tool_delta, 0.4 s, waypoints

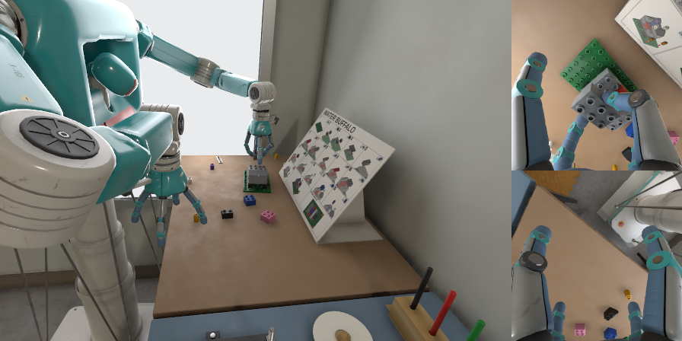R -164 367 515, 0 100 1, -5 -1 100, 126, tips 0 -73 123, 72 0 123, 0 72 123, -72 0 123. L 32 376 950, 0 100 -1, 100 0 6, 25, tips 0 18 122, 76 0 121, 0 -20 122, -84 0 118. Base. Camera 478, 3 42 91, 100 -6 0

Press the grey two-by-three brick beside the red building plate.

R500500500501500500500 L500500512499500504486t500472481i500500500m500540467r499500500 B499500500
